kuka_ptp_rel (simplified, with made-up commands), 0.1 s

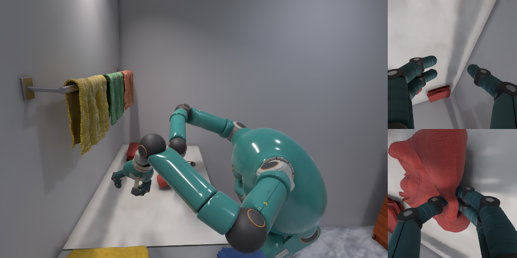R joints 142 32 -95 96 109 -103 -2, 441 -35 836, 0 -49 -87, -1 87 -49, 0, tips 0 -12 145, 12 4 146, -12 4 146. L joints 97 81 -34 98 -79 80 44, 603 227 950, 37 -46 -81, 93 11 36, 46, tips 0 32 145, 12 -31 146, -12 -31 146. Torso joints 297. Base. Camera 474 868 1356, -11 -95 -29, -99 10 6

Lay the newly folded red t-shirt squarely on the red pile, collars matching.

R: PTP_REL {A1 0.12, A2 -1.57, A3 -0.45, A4 -1.68, A5 0.29, A6 0.07, A7 -0.29}
L: GRIP(46.2)
